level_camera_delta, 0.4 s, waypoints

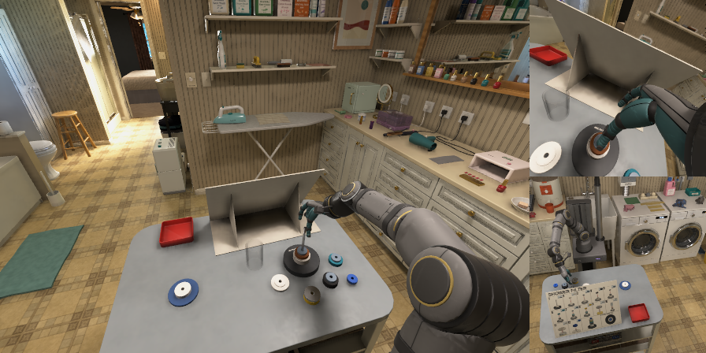R 122 507 552, -38 92 -8, -21 0 98, 44, tips 12 -1 102, 13 75 101, 5 36 62. Base. Camera 1537, 0 51 86, 100 0 0

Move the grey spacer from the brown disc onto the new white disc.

R500538500500500500491t501507491i500489491m500500500 B500500500
